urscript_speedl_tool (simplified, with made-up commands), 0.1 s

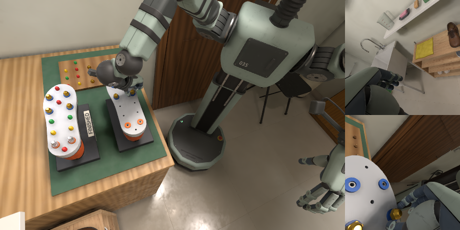R -75 546 432, 0 100 -1, 55 1 84, 15, tips 13 20 104, 13 59 105, 5 37 60, -8 34 55. L 349 358 76, 0 100 0, 38 0 92, 81, tips 13 10 103, 18 -89 104, 3 -89 105, -11 -90 102. Base. Camera 737, 13 84 52, 99 -15 0

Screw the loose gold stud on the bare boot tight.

right: speedl(in_tool([-0.005, 0.001, -0.003, 0.01, 0.01, -2.01]), a=5)
right: rq_move(207)
right: set_thumb([0.000, 0.000, 0.000])
right: set_index([0.000, 0.000, 0.000])
right: set_middle([0.000, 0.000, 0.000])
right: set_ring([0.000, 0.000, 0.000])
left: speedl(in_tool([-0.006, 0.001, 0.000, 0.00, 0.00, 0.00]), a=5)
left: rq_move(0)
left: set_thumb([0.000, 0.000, 0.000])
left: set_index([0.000, 0.000, 0.000])
left: set_middle([0.000, 0.000, 0.000])
left: set_ring([0.000, 0.000, 0.000])
set_base([0.000, 0.000, 0.00])
